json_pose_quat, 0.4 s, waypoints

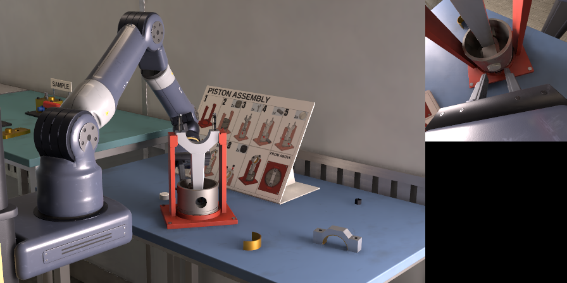R 468 28 59, -41 -58 -71, -82 57 1, 38. Base. Camera -734 -1214 624, 69 68 -25, 70 -72 0
{"arm": {"position": [0.468, 0.028, 0.059], "rotation": [0.340, 0.427, -0.819, 0.174], "gripper": 0.038}, "base": [0.000, 0.000, 0.000]}

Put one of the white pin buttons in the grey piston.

{"arm": {"position": [0.469, 0.030, 0.059], "gripper": 0.018}}
